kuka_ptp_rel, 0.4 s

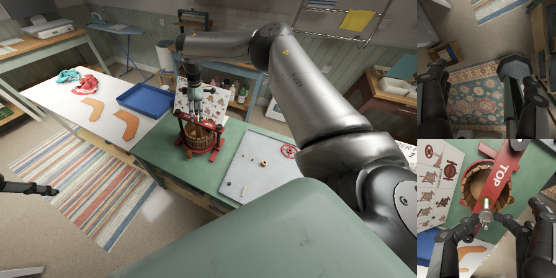R joints 106 18 -119 60 -75 24 -27, 683 -215 1105, 0 0 -100, -93 36 0, 20, tips 0 -20 144, 23 77 145, 0 17 146, -23 78 145. L joints -19 133 22 128 -73 26 -111, 407 380 1217, -6 20 -98, 23 -95 -21, 126, tips 0 76 145, 23 -74 147, 0 -74 147, -23 -74 147. Torso joints 874. Base. Head -24 52. Camera 141 -43 1596, 55 -24 -80, -41 -91 0

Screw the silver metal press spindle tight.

R: PTP_REL {A1 0.04, A2 0.13, A3 0.32, A4 0.21, A5 -0.10, A6 -0.19, A7 47.94}
R: GRIP(5.2)
L: PTP_REL {A1 0.22, A2 -0.09, A3 -0.06, A4 0.06, A5 -0.10, A6 0.06, A7 -0.09}
